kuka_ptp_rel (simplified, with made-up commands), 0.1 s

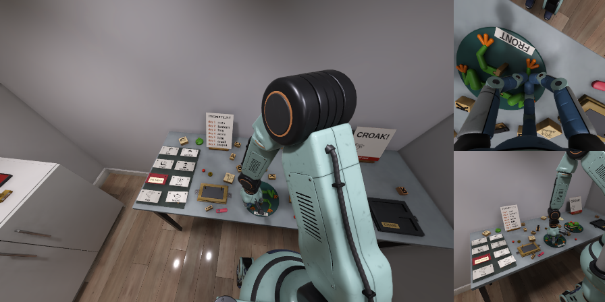R joints -27 40 131 -37 13 -23, 304 128 29, -3 -13 -99, 7 99 -13, 3, tips 0 -12 146, 6 4 145, -8 4 146. Torso joints 324. Base. Camera 41 218 768, 61 7 -79, 11 -99 0

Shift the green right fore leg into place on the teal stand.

GRIP(0.0)
